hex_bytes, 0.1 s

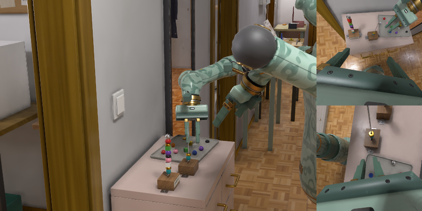R 108 537 1513, 1 88 -47, -100 0 -2, 23. L 199 394 1302, -43 83 37, 66 0 76, 110. Camera 617, -1 26 97, 100 2 0

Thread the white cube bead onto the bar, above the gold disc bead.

7777DA7BF8787F8732CB8800800800800800800000
